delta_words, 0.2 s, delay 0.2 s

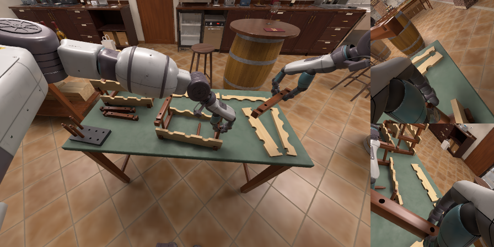R 400 319 426, 0 100 0, -57 0 82, 18, tips 21 38 153, 30 76 155, 6 77 154. L 165 476 364, 3 100 2, -100 3 5, 4, tips 22 -45 153, 30 -71 154, 6 -69 155. Base. Head 5 50. Camera 593, 0 77 64, 100 0 0

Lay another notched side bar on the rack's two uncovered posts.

R right 0 tipaway 0 close 15t503527491i500483493m500491496 L right 1 down 3 away 1 tipaway 0 close 4t500497499i500502499m500501499 B500500500 E500500
